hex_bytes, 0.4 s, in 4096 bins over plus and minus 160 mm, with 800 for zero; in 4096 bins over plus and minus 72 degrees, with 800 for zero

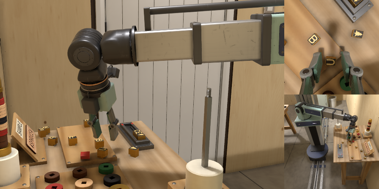R -90 285 748, 11 94 33, 94 1 -33, 33. Base. Camera 1140, 0 24 97, 100 0 0

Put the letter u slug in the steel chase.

7CC7FA8037F980D817A78800800800
